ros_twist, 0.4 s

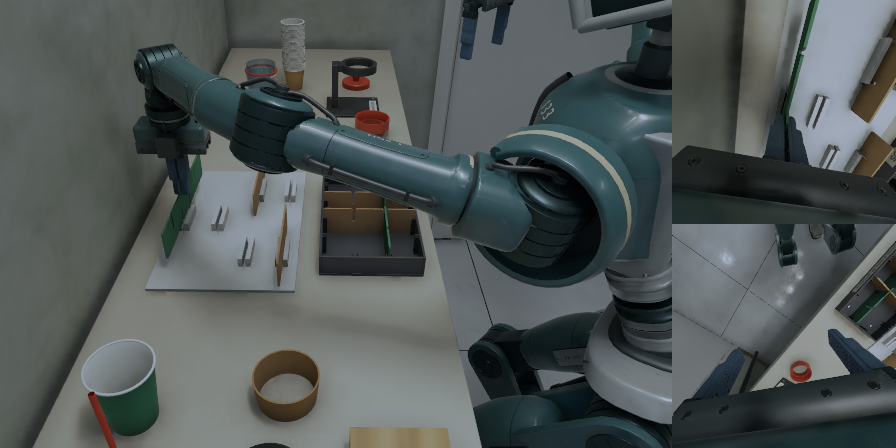R 360 -210 251, 0 0 -100, 0 100 0, 110. L 617 315 74, 0 0 -100, -76 -65 0, 2. Base. Camera -107 754 573, 53 -62 -58, -76 -66 1

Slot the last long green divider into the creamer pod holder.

right_twist: {linear: {x: 0.000, y: 0.000, z: 0.000}, angular: {x: 0.00, y: 0.00, z: 0.00}}
right_gripper: {position: 0.110}
left_twist: {linear: {x: -0.117, y: -0.105, z: 0.091}, angular: {x: 0.02, y: 0.01, z: 0.00}}
left_gripper: {position: 0.000}
cmd_vel: {linear: {x: 0.000, y: 0.000}, angular: {z: 0.000}}
